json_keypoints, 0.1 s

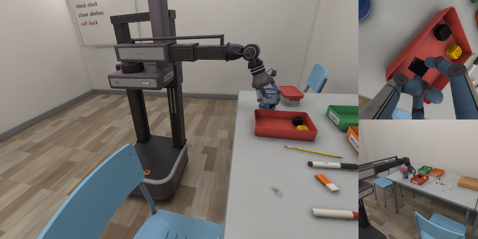R 203 783 90, 17 42 -89, 92 26 29, 32, tips 0 29 102, 20 10 148, -20 10 148. Camera 1057 650 455, -83 -31 -47, -31 95 -8
{"arm": {"points": [183.5, 732.6, 197.6, 179.3, 775.7, 82.7, 227.6, 789.4, 98.0], "thumb": [0.0, 28.5, 102.5], "index": [19.7, 10.0, 147.9], "middle": [-19.5, 10.4, 147.8]}}

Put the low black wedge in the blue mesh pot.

{"arm": {"points": [138.2, 709.6, 213.5, 147.3, 775.5, 111.9, 176.2, 790.0, 130.7], "thumb": [0.0, 28.4, 102.5], "index": [1.4, 7.8, 140.8], "middle": [-0.8, 9.3, 140.8]}}
